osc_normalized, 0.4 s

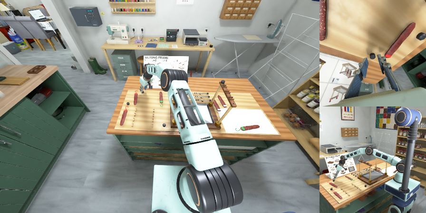R 750 312 68, 30 29 -91, -71 71 0, 36. Base. Camera -3 137 717, 65 2 -76, 3 -100 0

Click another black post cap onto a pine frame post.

[0.047, 0.032, -0.137, 0.000, 0.000, 0.000, 0.48, 0.000, 0.000, 0.000]
